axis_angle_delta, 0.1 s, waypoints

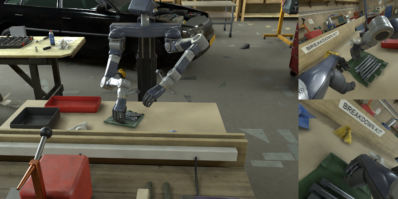R 629 -110 838, 9 7 -99, 97 -24 7, 8, tips 15 34 125, 21 58 126, 4 56 126, -13 58 122, -28 60 109. L 560 44 937, -12 -39 -91, -75 64 -17, 44, tips 15 -17 124, 21 -76 125, 4 -77 125, -13 -77 122, -27 -79 109. Base. Camera 2231 146 1744, -90 -5 -43, -5 100 -1

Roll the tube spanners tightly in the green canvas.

right position: 0.2 0.0 -0.1; gripper: 0.2; thumb: 0.0 0.4 0.0; index: 0.0 -0.4 0.0; middle: 0.0 -0.4 0.0; ring: 0.0 -0.3 0.0; little: 0.0 -0.3 0.0
left position: 0.0 0.0 0.0; rotation: 0.40 -0.33 -0.86 0.8; thumb: 0.0 0.1 0.0; index: 0.0 0.0 0.0; middle: 0.0 0.0 0.0; ring: 0.0 -0.1 0.0
base: 0.1 0.0 0.0
